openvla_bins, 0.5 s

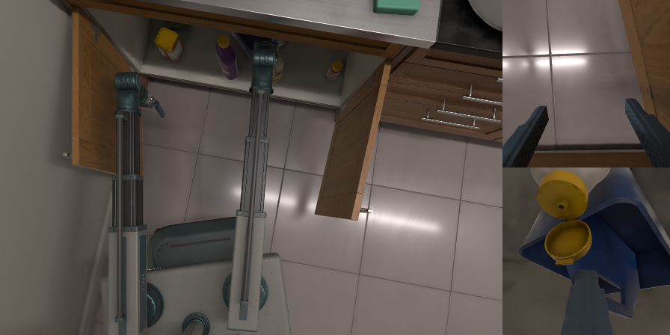R 60 -481 1250, 9 -59 81, -99 -12 2, 0. L -386 -209 1282, 1 25 97, -99 -12 4, 80. Camera 1455, -1 -11 -99

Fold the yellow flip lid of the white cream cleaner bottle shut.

130 122 141 107 125 128 0 128 128 128 128 128 128 255
